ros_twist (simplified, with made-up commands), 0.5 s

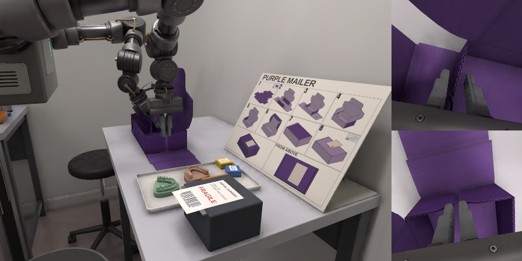R 458 -105 70, 0 0 -100, -100 0 0, 9. L 482 113 44, 49 -1 -87, -1 -100 0, 24. Base. Camera 221 -893 330, 39 87 -29, 92 -40 0

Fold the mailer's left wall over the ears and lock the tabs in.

right_twist: {linear: {x: 0.000, y: -0.001, z: 0.000}, angular: {x: 0.00, y: 0.00, z: 0.00}}
right_gripper: {position: 0.011}
left_twist: {linear: {x: -0.055, y: 0.026, z: 0.122}, angular: {x: -0.05, y: 0.07, z: 0.00}}
left_gripper: {position: 0.000}
cmd_vel: {linear: {x: 0.000, y: 0.000}, angular: {z: 0.000}}
